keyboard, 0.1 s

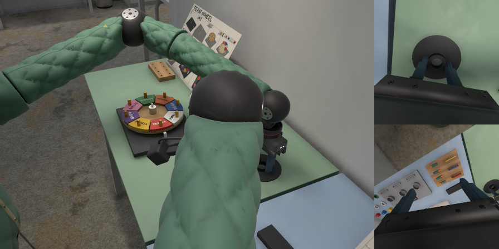R 44 419 314, 0 100 0, -15 0 99, 110. L 226 688 715, 0 100 0, -53 0 85, 43. Base. Camera 706, 0 60 80, 100 1 0

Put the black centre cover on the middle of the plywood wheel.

L> a2 r9 w2 x10
